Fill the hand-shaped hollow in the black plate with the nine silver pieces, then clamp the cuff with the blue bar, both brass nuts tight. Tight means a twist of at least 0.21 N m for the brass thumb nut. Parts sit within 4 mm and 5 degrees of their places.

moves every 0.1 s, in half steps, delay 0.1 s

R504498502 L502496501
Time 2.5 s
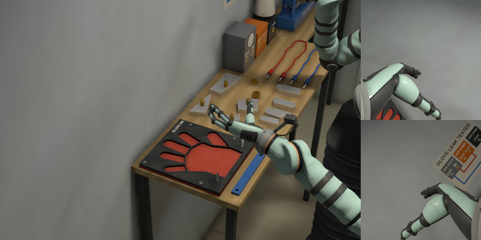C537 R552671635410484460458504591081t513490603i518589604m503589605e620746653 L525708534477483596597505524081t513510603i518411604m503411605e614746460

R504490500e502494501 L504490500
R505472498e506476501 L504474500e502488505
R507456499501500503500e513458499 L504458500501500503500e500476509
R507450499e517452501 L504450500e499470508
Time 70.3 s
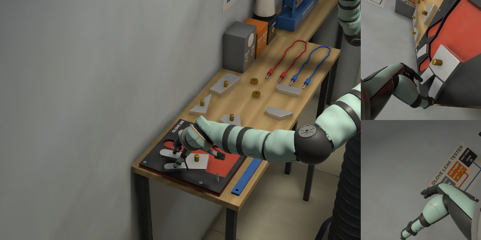C537 R570658652410483459458504591081t513490603i518589604m503589605e643731670 L489763552454589500504502400029t513489605i513433605m505464562e567704491

L491490549503550499500
L494512543504544500500
L498524530503530499500
L502524514500514500500
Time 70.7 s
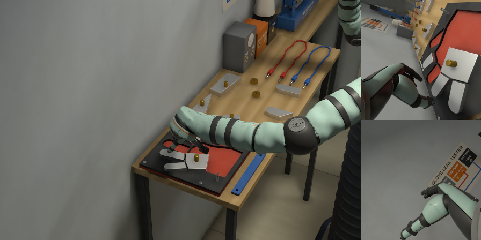C537 R570658652410484460458505591081t513490603i518589604m503589605e643731670 L487760562457589517471504404029t513489605i513432605m505464562e562707504

L505518504
L504508500
L504500500500500500500
hold
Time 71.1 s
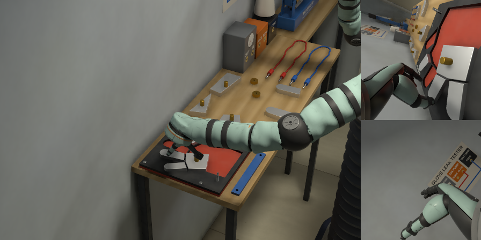C537 R570658652410483459458504591081t513490603i518589604m503589605e643731670 L487765564459589520465505407029t513489605i513432605m505464562e561710509

L502496501
hold
hold
L504510502
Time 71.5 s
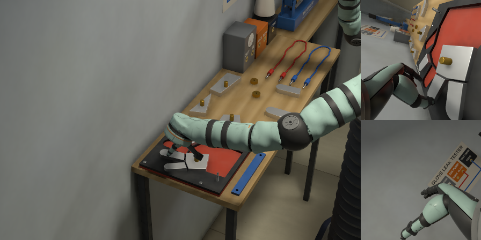C537 R570658652410483459458505591081t513490603i518589604m503589605e643731670 L487765564459589520464505407029t513489605i513432605m505464562e561710509

L504526502
L504528502
L503520499
L503508499
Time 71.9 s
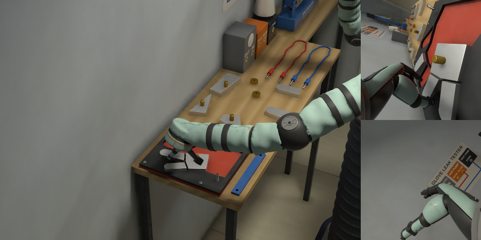C537 R570658652410484459458505591081t513490603i518589604m503589605e643731670 L487770564459589520464505407029t513489605i513432605m505464562e561712512

hold
L504498502
Lt500495500i500505500
hold
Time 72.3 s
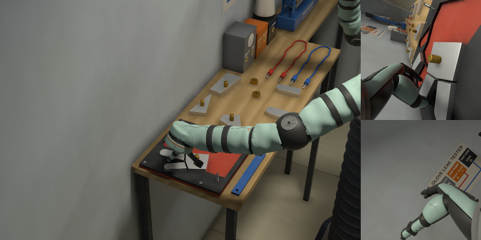C537 R571658652410483459458504591081t513490603i518589604m503589605e643731670 L487771564459589520464505407029t512490605i513432605m505464562e561712513

Lt501495500i500505500
Lt501495500i500505500
Lt501495500i500505500
Lt501495500i500505500
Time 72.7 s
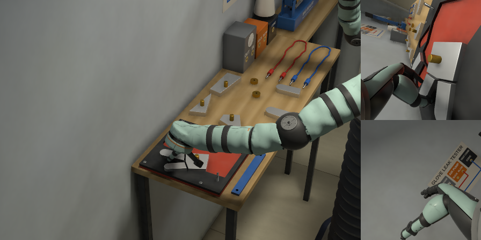C537 R570658652410483459458505591081t513490603i518589604m503589605e643731670 L487771564459589520464505407022t511486605i513438605m505464562e561712513

Lt501495500i500506500
Lt501494500i500506500
Lt501498499i500502499
Lt502493498i501506498
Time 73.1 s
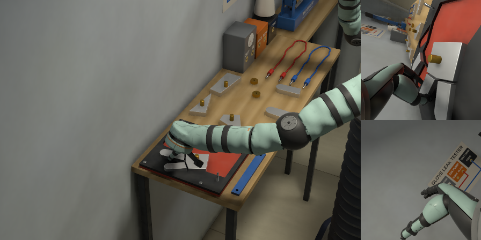C537 R570658652410483459458504591081t513490603i518589604m503589605e643731670 L487771564459589520464505407017t511482605i512442605m505464562e561712513

Lt502488497i502511497m500500497
Lt502487497i502512497
Lt502492499i501507499
Lt501494499i500505499m500500497
hold
Lm500500497
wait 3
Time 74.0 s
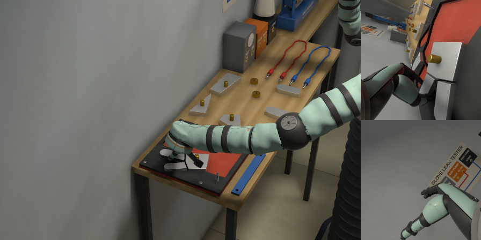C537 R570658652410483459458504591081t513490603i518589604m503589605e643731670 L487771564459589520464505407016t511481604i512443605m506464556e561712513

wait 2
L503494499
L503492499
L504490502
L504488502
L504486500
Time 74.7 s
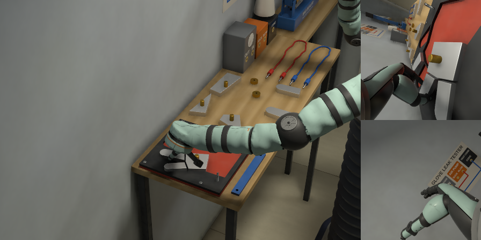C537 R570658652410484459458505591081t513490603i518589604m503589605e643731670 L487771564459589520464505407016t512481604i512443605m506464556e561712513

L504484500
L502484501
L502476501i501507498m500499499
L504462502t500492499i501509498
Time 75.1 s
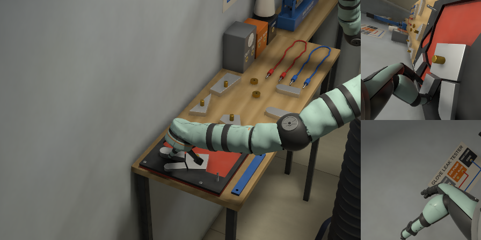C537 R570658652410483459458504591081t513490603i518589604m503589605e643731670 L487769564459589520464505407016t512481604i512443605m506464556e561711512

L504456500t501490498i502510497m500499498e495476482
L504454500t501488498i502511497
L504464500t501487497i502512497
L504482502t501485497i502513497m500500499
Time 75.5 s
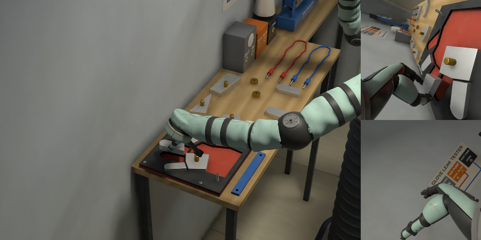C537 R570658652410483459458504591081t513490603i518589604m503589605e643731670 L487761564459589520465505407016t512482604i513444605m506462554e561707507

L502492501
Lt501486497
Li501513496
L504510502498498499500
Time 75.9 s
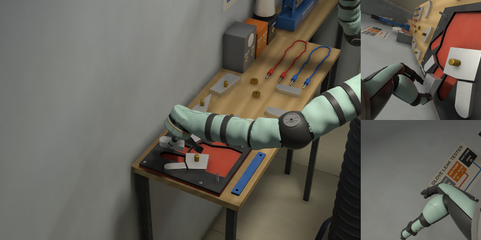C537 R570658652410484459458505591081t513490603i518589604m503589605e643731670 L487759564459589520464505407015t512481604i514443606m506462553e560706507

L502534501
L502544501499498497500
L502536501
L502524501
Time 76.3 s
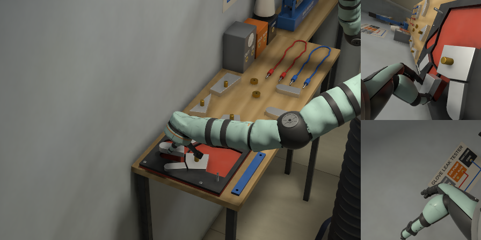C537 R570658652410484459458504591081t513490603i518589604m503589605e643731670 L487766564460590519466505406015t512481604i513444605m506462553e560709510

L504512500
L504506500
L504506500
L504504502
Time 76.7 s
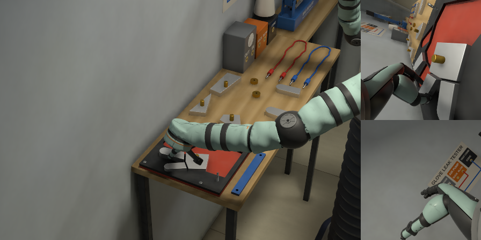C537 R570658652410483459458504591081t513490603i518589604m503589605e643731670 L487770564460590519466505406015t512481604i513443605m506462553e561711513

hold
L500500500t501493499i501507499
Lt500499500i500500501
Lt500501500i500499500
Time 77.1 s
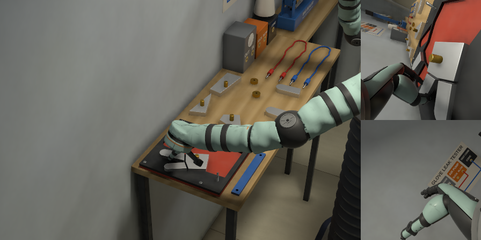C537 R570658652410484459458505591081t513490603i518589604m503589605e643731670 L487771564460590519466505406015t512481604i513443605m506462553e561711514

Lt500502500i500499500
Lt500502500i500499499
Lt500503500i500498500
Lt500509500i500491500m500501503
Lt501510500i500492500m500501506
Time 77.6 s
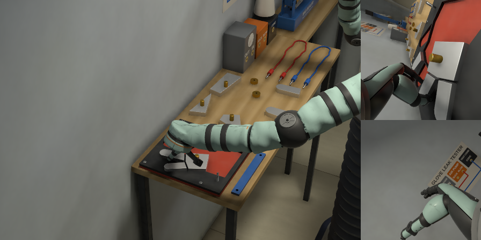C537 R570658652410484459458505591081t513490603i518589604m503589605e643731670 L487771564460590519466504406020t512484605i513440606m506462553e561711514

Lt501509499m500501506
Lt502505499m500500505
Lm500500504
Lt501498501
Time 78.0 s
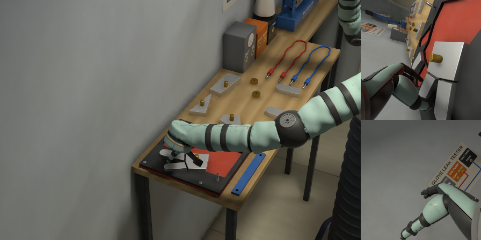C537 R570658652410483459458504591081t513490603i518589604m503589605e643731670 L487771564460590519466504406033t513493604i513433606m506464560e561711514

Lt500497501
Lt500496501
Lt500496500
hold
Lt501497500
L504484502t501500500i500498500
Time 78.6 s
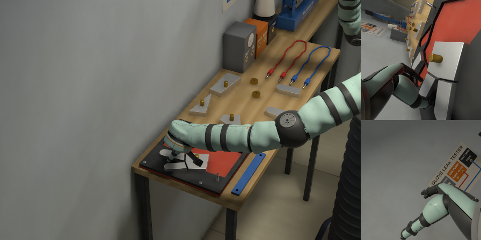C537 R570658652410483459458504591081t513490603i518589604m503589605e643731670 L487771564460590519466504406029t512490605i513433606m506464562e561711514

L504464502
L509442504496510500500t500506500i500494500
L520428514488528501500t500512500i500490500
L529436524483544503500t500514500i500487500
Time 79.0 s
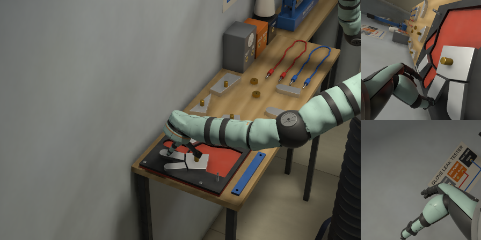C537 R570658652410483459458504591081t513490603i518589604m503589605e643731670 L488763564461590519460502408034t513492605i513428606m506464562e560709511

L534460531478556505500t500510500
L539476535474564508500
L541482536475568513500e480476544
L541486536477568512500e484478545
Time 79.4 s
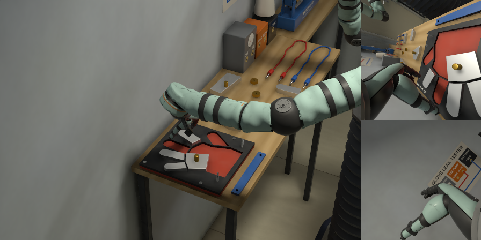C537 R570658652410483459458505591081t513490603i518589604m503589605e643731670 L495755571463591520426485434052t513504605i513417606m506464562e556702515

L543488537476568509500
L543488537474568508500
L541490536474568510500
L541492536475568513500
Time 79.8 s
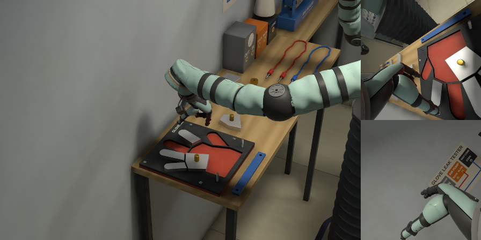C537 R570658652410483459458504591081t513490603i518589604m503589605e643731670 L503754579467592521406470482052t513505605i513417606m506464562e554699524

L541492536476568513500
L541494536477566512500
L541496536474566510500
L541500536472566509500
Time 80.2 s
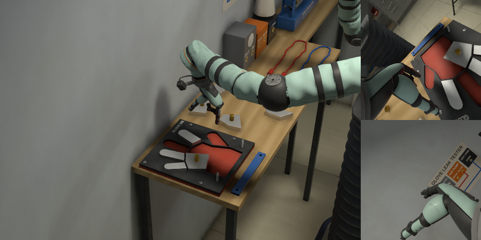C537 R570658652410483459458505591081t513490603i518589604m503589605e643731670 L512753586469593521415463536052t513505605i513417606m506464562e553697532

L541500536473564512500
L541502536474564514500
L542502534474564514500
L542504534474564514500
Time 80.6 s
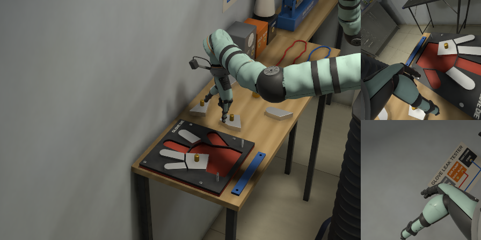C537 R570658652410483459458505591081t513490603i518589604m503589605e643731670 L520754594469594517448468579052t513505605i513417606m506464562e553697541

L541506536470562513500
L541508536468560512500
L540508533471558515500e511498544
L537514530475552517500e510498537
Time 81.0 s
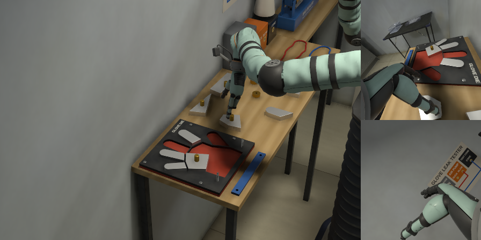C537 R571658652410483459458505591081t513490603i518589604m503589605e643731670 L529756602466593511494486599052t513505605i513417606m506464562e555698550

L531522523479544517500e513514530
L522528514488530512500
L512530508496514505500
L504524500499504502500
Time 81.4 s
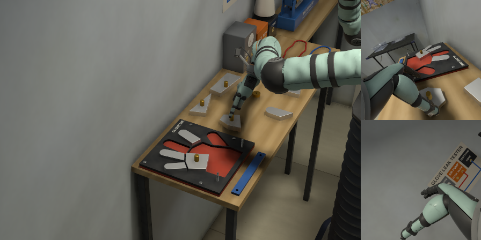C537 R571658652410483459458505591081t513490603i518589604m503589605e643731670 L534762607460591510523500597052t513505605i513417606m506464562e557700556

hold
hold
hold
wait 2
L501498498
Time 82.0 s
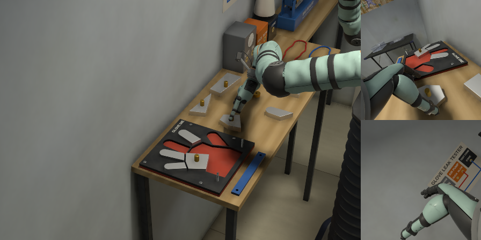C537 R571658652410483459458505591081t513490603i518589604m503589605e643731670 L534764607459591510524500597052t513505605i513417606m506464562e559703556

hold
L502498496
L502496496
hold
L503500499
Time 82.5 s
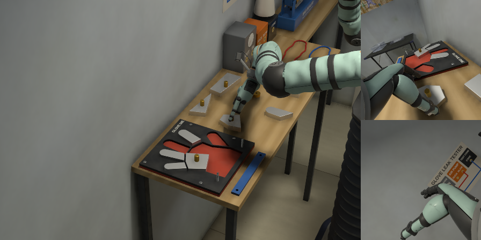C537 R571658652410483459458505591081t513490603i518589604m503589605e643731670 L534764606459591510524500597052t513505605i513417606m506464562e559703556

L503518499
L503538499
L501540498
L503532499
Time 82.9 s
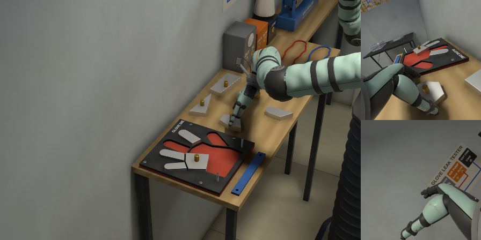C537 R571658652410483459458505591081t513490603i518589604m503589605e643731670 L534770606459591510523500597052t513505605i513417606m506464562e560707556

L503516499
hold
hold
Lt500498500i500501500
Lt500496500i500503500
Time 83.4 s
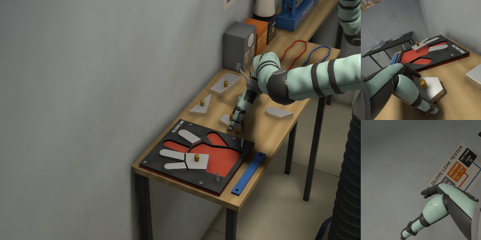C537 R571658652410483459458505591081t513490603i518589604m503589605e643731670 L534774606459591510523500597050t513503605i513418606m506464562e562710557

Li500503500
Lt500497500i500503500
Lt500497500i500503500
Lt500497500i500503500
Lt500497500i500503500
Lt500497500i500503500
Lt500497500
Lt500497500i500503500
Lt500497500i500498500
hold
Lt500495500i500506500
Lt501486499i501516499m500500498
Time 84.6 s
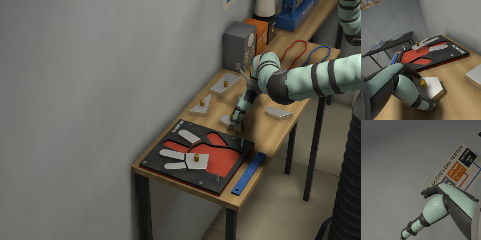C537 R571658652410483459458505591081t513490603i518589604m503589605e643731670 L534774606459591510524500597038t513494605i513424606m506464562e562710557

Lt501479498i501523498m500500497
hold
Lt501477497i501522497m500500497
hold
L501490498m500500497
L501470498
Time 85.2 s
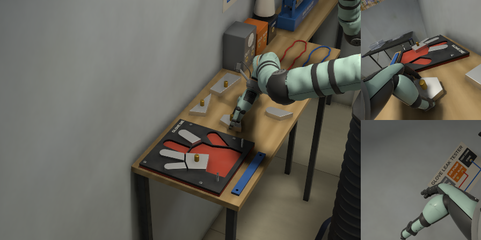C537 R571658652410483459458505591081t513490603i518589604m503589605e643731670 L534774606459591510524500597035t513493605i512427605m506464558e562710557

L503448499
L503440499m500500498
L503444499
L501464498
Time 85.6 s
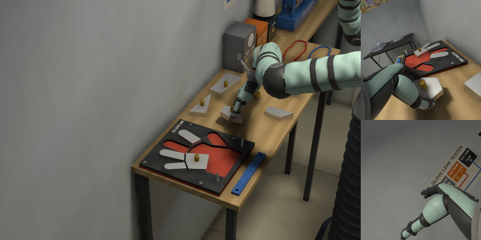C537 R571658652410483459458505591081t513490603i518589604m503589605e643731670 L534764606459591510524499597035t513493605i512427605m506464555e559704556

Lm500499498
hold
L503496499
L503494499
L502480496502494501500
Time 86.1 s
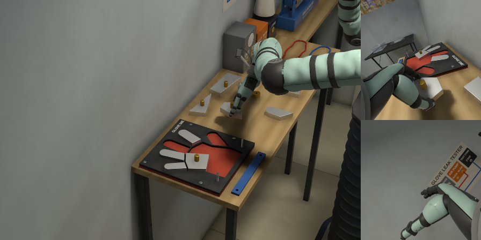C537 R570658652410483459458505591081t513490603i518589604m503589605e643731670 L534761606459591510524500597036t513493605i512427605m506463553e558701556

L499468493504482500500e491460509
L496472489510464498500e492458512
L493482486516446498500e495472511
L490490484519436502500
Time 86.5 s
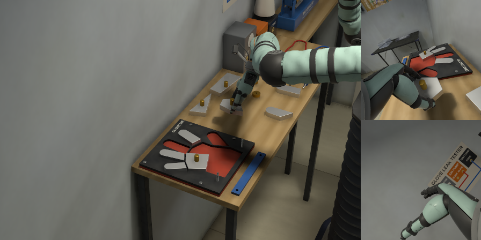C537 R571658652410483459458505591081t513490603i518589604m503589605e643731670 L533757605458591508509496599036t513493605i512427605m506463553e556694557

L488492483518432504500
L489492482518432508500
L490492482517434510500
L490490482515434511500
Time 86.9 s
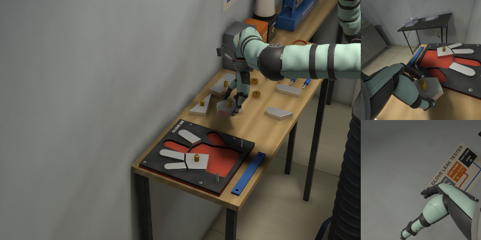C537 R570658652410483459458505591081t513490603i518589604m503589605e643731670 L530756601454589498460481590036t513493605i512427605m506463553e555691557

L490492484515432511500
L488494483514432508500e499504493
L488494483512430503500
L486494483513430499500
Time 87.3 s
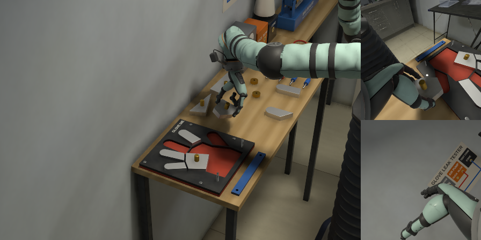C537 R571658652410483459458505591081t513490603i518589604m503589605e643731670 L527755598452586483423468556036t513493605i512427605m506463553e555690556

L486494483515432500500
L489492482517432501500
L487494481516430503500
L487494481515432505500t500478497i503523498
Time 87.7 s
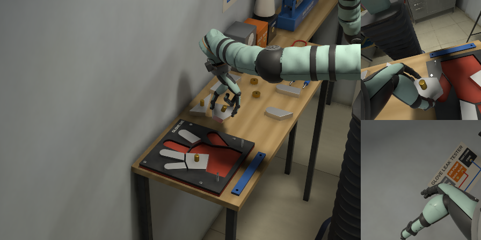C537 R570658652410483459458505591081t513490603i518589604m503589605e643731670 L524755594465589470407465505035t513493605i512427605m506463553e553689551

L487494481513432506500
L487494481513430506500
L487494481514428504500
L485496480513428499500
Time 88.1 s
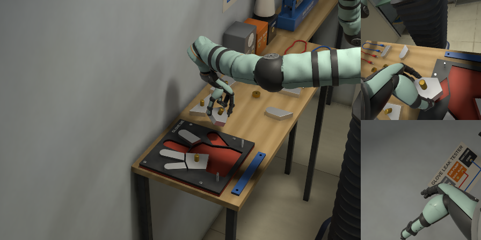C537 R570658652410483459458505591081t513490603i518589604m503589605e643731670 L521755589479591464419463454035t511492605i514427606m506463553e551689540

L484496477513428495500
L484496477513428495500t503478497e501496445
L484498477515426496500e503494440
L487498476517426497500e508496433
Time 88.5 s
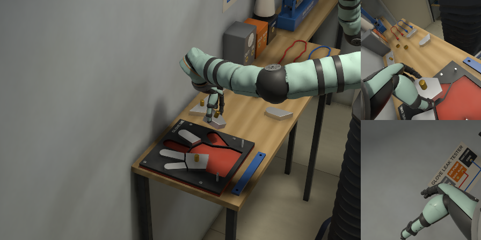C537 R570658652410484459458505591081t513490603i518589604m503589605e643731670 L518755585501594467457471415035t511492605i514427606m506463553e551688527

L487496476518426499500
L487498475515428500500
L487498475516426498500
L487500475516426494500t503478497i500523497
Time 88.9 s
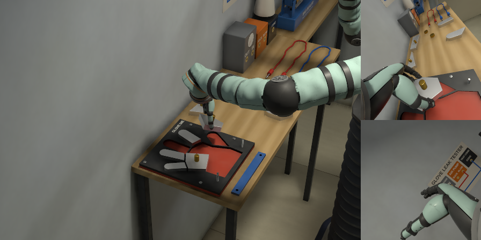C537 R570658652410483459458504591081t513490603i518589604m503589605e643731670 L515755580517597484510483402035t512492605i514427606m506463553e553687512

L486500474518428489500
L486500474520428489500e514484460
L488502473522428490500e515478463
L488504473521430492500
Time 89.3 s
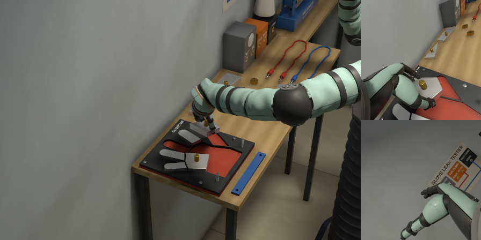C537 R570658652410484459458504591081t513490603i518589604m503589605e643731670 L511756575526596510560492421035t513493605i512427605m506463553e557684501

L490508474520432496500
L496522480518446499500
L499534488515462500500
L501536494508480501500
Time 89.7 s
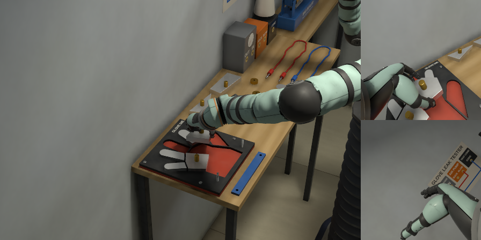C537 R571658652410483459458504591081t513490603i518589604m503589605e643731670 L508759571518592536591499458035t513493605i512427605m506463553e559679496

L502530496502492501500
L502514501
hold
L504496502
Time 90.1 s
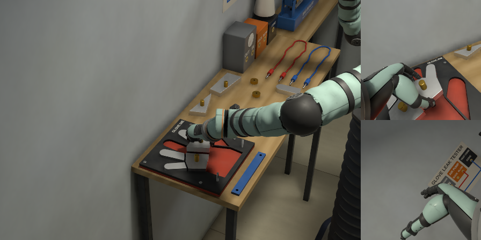C537 R570658652410484459458504591081t513490603i518589604m503589605e643731670 L507766570515590541594500466035t513493605i512427605m506463553e560686495

hold
hold
hold
L504496500499500502500
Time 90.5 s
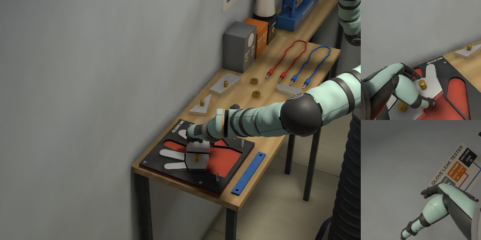C537 R570658652410483459458504591081t513490603i518589604m503589605e643731670 L507766570515590540594500466035t513493605i512427605m506463553e560687495

L504498500
L504500500
L504502502
L504504502
